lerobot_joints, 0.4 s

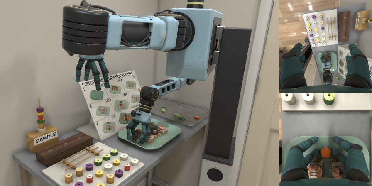R joints 10 30 -70 110 24 -60 82, 259 19 31, 9 41 -91, 97 -22 0, 37, tips 19 -26 131, 19 26 131, -19 26 131, -19 -26 131. L joints 93 74 -85 136 -84 95 40, 341 241 345, 0 0 -100, 93 -36 0, 112, tips 19 66 131, 19 -66 131, -19 -66 131, -19 66 131. Torso joints 861. Base. Camera -134 899 560, 38 -87 -30, -91 -41 4
{"right_j1.pos": 10.4, "right_j2.pos": 30.0, "right_j3.pos": -69.9, "right_j4.pos": 109.8, "right_j5.pos": 23.6, "right_j6.pos": -60.3, "right_j7.pos": 81.7, "right_grip.pos": 33, "right_thumb_x.pos": 18.6, "right_thumb_y.pos": -26.4, "right_thumb_z.pos": 131.3, "right_index_x.pos": 18.6, "right_index_y.pos": 26.4, "right_index_z.pos": 131.4, "right_middle_x.pos": -18.6, "right_middle_y.pos": 26.2, "right_middle_z.pos": 130.6, "right_ring_x.pos": -18.6, "right_ring_y.pos": -25.8, "right_ring_z.pos": 130.9, "left_j1.pos": 92.6, "left_j2.pos": 74.4, "left_j3.pos": -84.6, "left_j4.pos": 135.8, "left_j5.pos": -84.0, "left_j6.pos": 95.1, "left_j7.pos": 40.5, "left_grip.pos": 100, "left_thumb_x.pos": 18.6, "left_thumb_y.pos": 66.1, "left_thumb_z.pos": 131.0, "left_index_x.pos": 18.6, "left_index_y.pos": -66.1, "left_index_z.pos": 131.0, "left_middle_x.pos": -18.6, "left_middle_y.pos": -66.1, "left_middle_z.pos": 131.0, "left_ring_x.pos": -18.6, "left_ring_y.pos": 66.1, "left_ring_z.pos": 131.0, "t1.pos": 861.1, "forward.pos": 0.0, "left.pos": 0.0, "turn_left.pos": 0.0}

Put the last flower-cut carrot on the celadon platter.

{"right_j1.pos": 9.9, "right_j2.pos": 35.6, "right_j3.pos": -68.3, "right_j4.pos": 120.2, "right_j5.pos": 25.0, "right_j6.pos": -65.3, "right_j7.pos": 82.8, "right_grip.pos": 35, "right_thumb_x.pos": 18.6, "right_thumb_y.pos": -28.4, "right_thumb_z.pos": 131.3, "right_index_x.pos": 18.6, "right_index_y.pos": 28.3, "right_index_z.pos": 131.4, "right_middle_x.pos": -18.6, "right_middle_y.pos": 27.5, "right_middle_z.pos": 130.9, "right_ring_x.pos": -18.6, "right_ring_y.pos": -28.2, "right_ring_z.pos": 131.0, "left_j1.pos": 92.7, "left_j2.pos": 74.4, "left_j3.pos": -84.5, "left_j4.pos": 135.9, "left_j5.pos": -83.9, "left_j6.pos": 95.1, "left_j7.pos": 40.6, "left_grip.pos": 100, "left_thumb_x.pos": 18.6, "left_thumb_y.pos": 66.1, "left_thumb_z.pos": 131.0, "left_index_x.pos": 18.6, "left_index_y.pos": -66.2, "left_index_z.pos": 131.0, "left_middle_x.pos": -18.6, "left_middle_y.pos": -66.2, "left_middle_z.pos": 131.0, "left_ring_x.pos": -18.6, "left_ring_y.pos": 66.2, "left_ring_z.pos": 131.0, "t1.pos": 861.1, "forward.pos": -0.1, "left.pos": 0.1, "turn_left.pos": 0.0}
